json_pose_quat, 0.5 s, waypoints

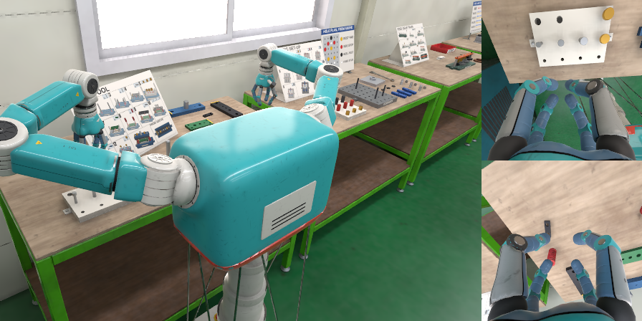R 490 -502 172, -1 -1 -100, 93 37 -1, 46, tips 0 -30 123, 30 0 123, 0 30 123, -30 0 123. L 401 291 215, 1 0 -100, 65 -76 0, 19, tips 0 16 123, 16 0 123, 0 -16 123, -16 0 123. Base. Camera -568 603 801, 62 -58 -53, -65 -75 7
{"right": {"position": [0.490, -0.502, 0.172], "rotation": [0.001, 0.562, 0.827, -0.006], "gripper": 0.046, "thumb": [0.000, -0.030, 0.123], "index": [0.030, 0.000, 0.123], "middle": [0.000, 0.030, 0.123], "ring": [-0.030, 0.000, 0.123]}, "left": {"position": [0.401, 0.291, 0.215], "rotation": [0.001, 0.938, 0.347, 0.005], "gripper": 0.019, "thumb": [0.000, 0.016, 0.123], "index": [0.016, 0.000, 0.123], "middle": [0.000, -0.016, 0.123], "ring": [-0.016, 0.000, 0.123]}, "base": [0.000, 0.000, 0.000]}

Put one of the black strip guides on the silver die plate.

{"right": {"position": [0.494, -0.556, 0.124], "rotation": [0.015, 0.548, 0.836, -0.010], "gripper": 0.047, "thumb": [0.000, -0.029, 0.123], "middle": [0.000, 0.029, 0.122], "ring": [-0.030, 0.000, 0.122]}, "left": {"position": [0.401, 0.292, 0.215], "gripper": 0.018, "thumb": [0.000, 0.015, 0.123]}}
